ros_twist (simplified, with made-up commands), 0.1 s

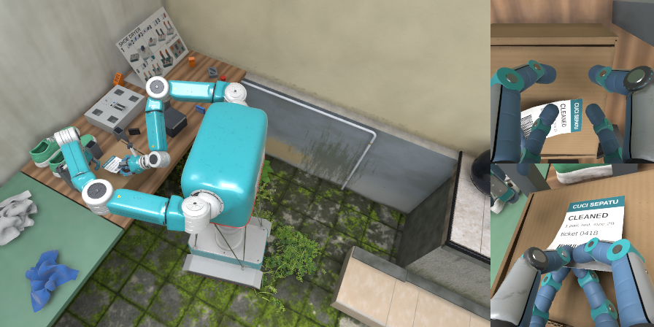R 479 41 138, 88 8 -48, -42 -37 -83, 0, tips 0 -5 123, 10 0 117, 0 6 122, -11 0 121. L 587 104 174, 3 -1 -100, 90 43 2, 44, tips 0 29 123, 28 0 123, 0 -28 123, -28 0 123. Base. Camera -160 667 1314, 8 -55 -83, -98 -21 5

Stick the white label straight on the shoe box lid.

right_twist: {linear: {x: 0.000, y: 0.000, z: 0.000}, angular: {x: 0.00, y: 0.00, z: 0.00}}
right_gripper: {position: 0.000}
right_thumb: {thumb_x: 0.000, thumb_y: 0.000, thumb_z: 0.000}
right_index: {index_x: 0.000, index_y: 0.000, index_z: 0.000}
right_middle: {middle_x: 0.000, middle_y: 0.000, middle_z: 0.000}
right_ring: {ring_x: 0.000, ring_y: 0.000, ring_z: 0.000}
left_twist: {linear: {x: -0.062, y: -0.141, z: -0.056}, angular: {x: 0.00, y: 0.00, z: 0.00}}
left_gripper: {position: 0.044}
left_thumb: {thumb_x: 0.000, thumb_y: 0.000, thumb_z: 0.000}
left_index: {index_x: 0.000, index_y: 0.000, index_z: 0.000}
left_middle: {middle_x: 0.000, middle_y: 0.000, middle_z: 0.000}
left_ring: {ring_x: 0.000, ring_y: 0.000, ring_z: 0.000}
cmd_vel: {linear: {x: 0.000, y: 0.000}, angular: {z: 0.00}}
